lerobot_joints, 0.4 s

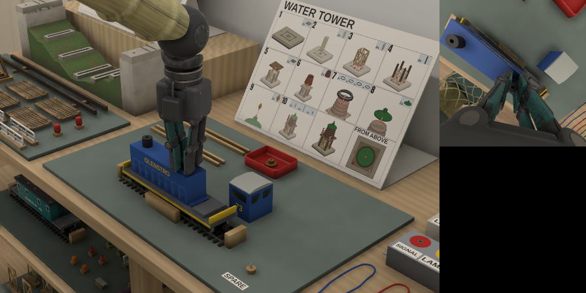R joints 150 -7 28 95 -11 -56 168, 707 79 123, 0 0 -100, 71 -70 0, 14. Torso joints 440. Camera 393 -1005 734, 29 84 -46, 94 -33 -1
{"j1.pos": 149.8, "j2.pos": -6.5, "j3.pos": 28.1, "j4.pos": 95.2, "j5.pos": -10.6, "j6.pos": -55.7, "j7.pos": 168.4, "grip.pos": 12, "t1.pos": 439.9}

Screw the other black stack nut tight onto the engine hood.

{"j1.pos": 149.8, "j2.pos": -6.6, "j3.pos": 28.2, "j4.pos": 95.2, "j5.pos": -10.5, "j6.pos": -55.7, "j7.pos": 168.5, "grip.pos": 48, "t1.pos": 440.0}
